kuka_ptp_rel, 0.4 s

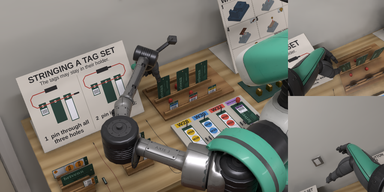R joints 95 83 -42 140 -128 75 -58, 457 -237 1324, 80 49 -34, 59 -75 31, 96, tips 15 -12 123, 21 106 124, 4 106 125, -13 107 122, -28 104 102. L joints 99 27 -90 89 77 -55 55, 569 -48 984, -15 -29 -95, -95 30 5, 8, tips 15 -31 125, 16 -63 125, 7 -44 74, -10 -40 66, -22 -39 60. Torso joints 238. Camera -266 766 1995, 54 -49 -69, -71 -70 -7

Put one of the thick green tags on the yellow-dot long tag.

R: PTP_REL {A1 0.02, A2 0.07, A3 0.03, A4 0.04, A5 0.06, A6 -0.02, A7 0.01}
L: PTP_REL {A1 -2.09, A2 -0.43, A3 -0.98, A4 0.73, A5 -3.12, A6 1.92, A7 2.11}
L: GRIP(0.0)
L: SET_thumb({thumb_x -0.1, thumb_y -7.9, thumb_z 0.1})
L: SET_index({index_x 0.1, index_y 6.7, index_z 0.1})
